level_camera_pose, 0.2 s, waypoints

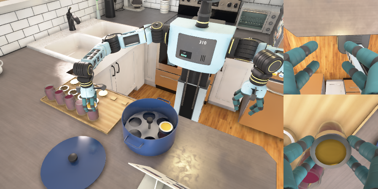R -261 653 702, 0 100 0, 9 0 -100, 48, tips 19 -32 131, 19 32 131, -19 32 131, -19 -32 131. L 441 534 564, 0 100 0, -85 0 52, 38, tips 18 27 131, 19 -27 131, -19 -27 131, -19 27 131. Base. Camera 754, 0 64 77, 100 -1 0
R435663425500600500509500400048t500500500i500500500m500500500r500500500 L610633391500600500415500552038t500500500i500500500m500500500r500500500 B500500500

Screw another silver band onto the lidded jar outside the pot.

R435663425500600500515500401052t500496500i500503500m500503500r500496500 L610633391500600500415500552039i500499500 B501501500
